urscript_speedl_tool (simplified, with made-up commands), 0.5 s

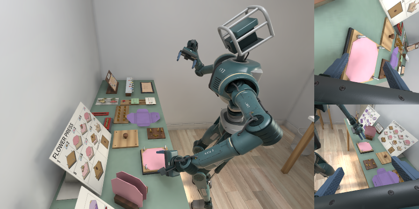R 218 323 1147, -30 47 -83, -92 -39 11, 110. L 45 669 569, -54 61 58, -11 -73 67, 80. Base. Camera 754, 2 51 86, 100 -5 0

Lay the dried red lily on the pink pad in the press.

right: speedl(in_tool([0.000, 0.000, 0.000, 0.00, 0.00, 0.00]), a=5)
right: rq_move(0)
left: speedl(in_tool([0.014, 0.005, -0.006, 0.04, 0.00, -0.02]), a=5)
left: rq_move(69)
set_base([0.000, 0.000, 0.000])
